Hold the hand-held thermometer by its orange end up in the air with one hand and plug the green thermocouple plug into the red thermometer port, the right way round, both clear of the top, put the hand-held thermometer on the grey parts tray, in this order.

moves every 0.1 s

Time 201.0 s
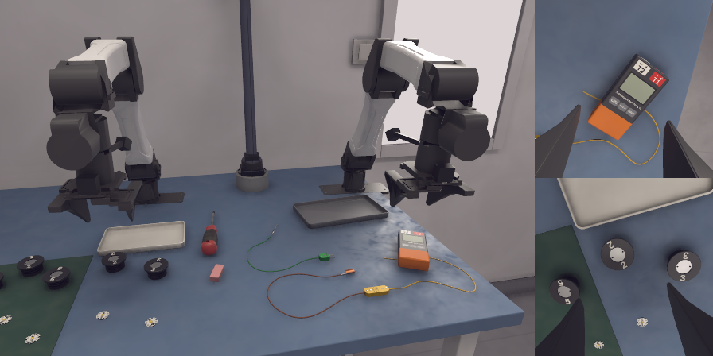C521 R427582404500600502600499510075 L574583419499600500600501510075

R500500500500500500460
R504500501499498499460 L500502499501502500500
R511500501498495497472 L500504498502505499500
R520500502496490495500 L500508495504510499500
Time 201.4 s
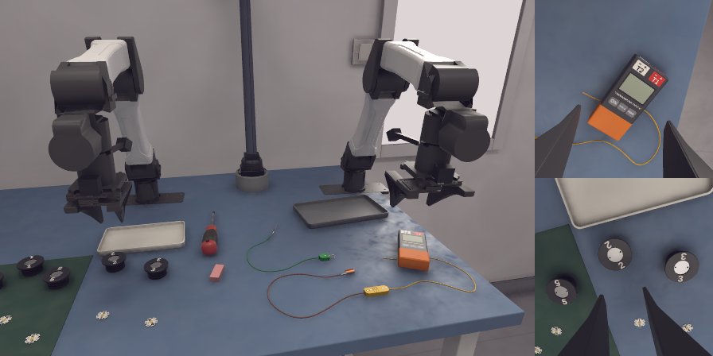C521 R429582404502600501599498512034 L574583419500600501600500507075

R531500503494485493500 L499512492505516499500
R539500504492482491500 L497516489506520499500
R544500504492480490500 L497518487506522499500
R545501504492479490500 L497521483506521499500
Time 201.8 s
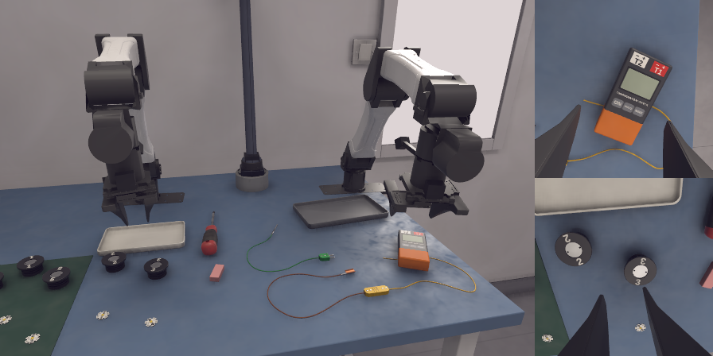C521 R442583405512599495594490533034 L574588415502600507599499485075

R545502504492479490500 L498524480506519499500
R544502504492479490500 L498524480505516499500
R545501504492478489500 L498521482504512499500
R545500504491478489500 L498514488503508499500
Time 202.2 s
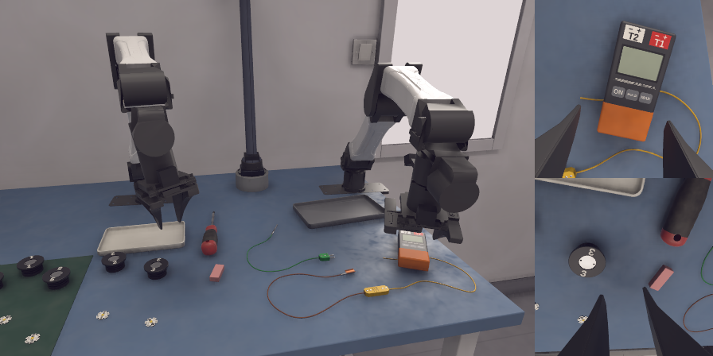C521 R455584405523597491584485553034 L573595409504599511595499470075

R546500504491478489500
R546504504492479490500
R546509505494479490500
R546511505495479491500
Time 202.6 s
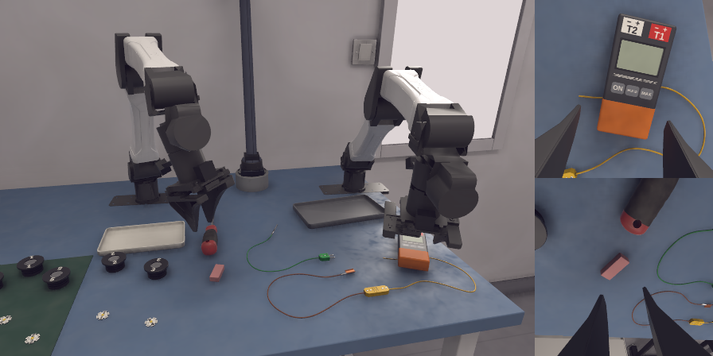C521 R470586406537592490566482573034 L573596408504599511595500468075

R546513505495478491500
R547511504494478491500
R547506501492479490500
R548503500492479489500
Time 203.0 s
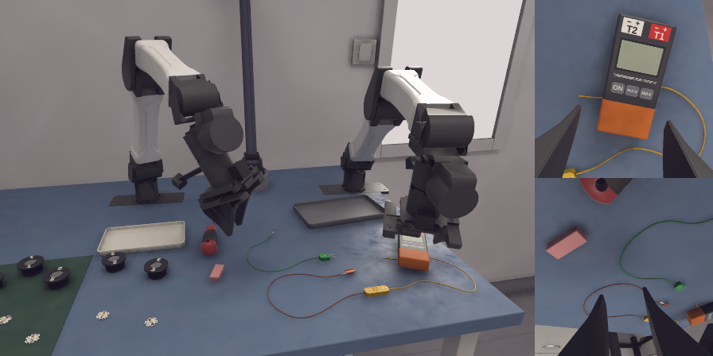C521 R487588407550586493542483589034 L573596408504599511595500468075

R549503499491479488500
R550504500491478488500
R549507503491478489500
R549510504492478489500
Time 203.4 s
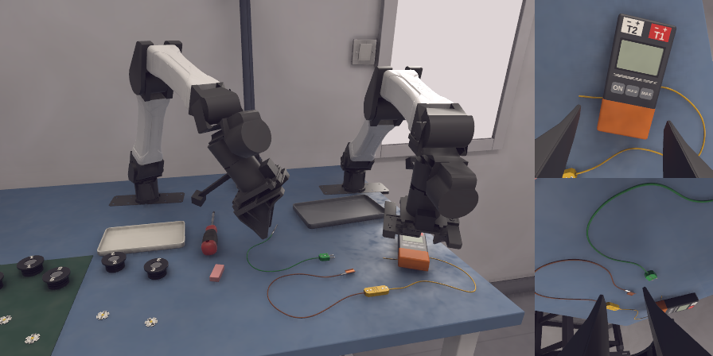C521 R501590407560580498520487597034 L573596408504599511595500468075

R548514505492478489500
R547517505493479490500
R545518505493480490500
R539516504494482491500
